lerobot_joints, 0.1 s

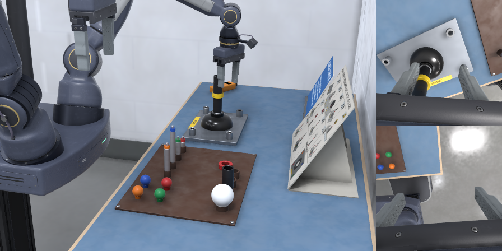R joints -6 2 -11 70 -20 105 -11, 366 -375 1229, 0 0 -100, 0 -100 0, 110. L joints 15 29 -1 82 -21 66 -37, 498 385 963, 0 0 -100, -48 -87 0, 62. Torso joints 501. Base. Camera 774 -1291 1482, -22 90 -37, 97 24 1
{"right_j1.pos": -5.8, "right_j2.pos": 1.6, "right_j3.pos": -11.0, "right_j4.pos": 70.2, "right_j5.pos": -20.5, "right_j6.pos": 105.4, "right_j7.pos": -11.2, "right_grip.pos": 100, "left_j1.pos": 15.2, "left_j2.pos": 28.5, "left_j3.pos": -1.1, "left_j4.pos": 81.6, "left_j5.pos": -20.8, "left_j6.pos": 65.6, "left_j7.pos": -37.2, "left_grip.pos": 56, "t1.pos": 500.7, "forward.pos": 0.0, "left.pos": 0.0, "turn_left.pos": 0.0}

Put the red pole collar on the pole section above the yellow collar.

{"right_j1.pos": -5.8, "right_j2.pos": 1.5, "right_j3.pos": -11.0, "right_j4.pos": 70.2, "right_j5.pos": -20.5, "right_j6.pos": 105.4, "right_j7.pos": -11.3, "right_grip.pos": 100, "left_j1.pos": 11.0, "left_j2.pos": 31.0, "left_j3.pos": -1.0, "left_j4.pos": 85.5, "left_j5.pos": -22.0, "left_j6.pos": 61.1, "left_j7.pos": -30.5, "left_grip.pos": 56, "t1.pos": 500.7, "forward.pos": -0.2, "left.pos": -0.1, "turn_left.pos": 0.0}
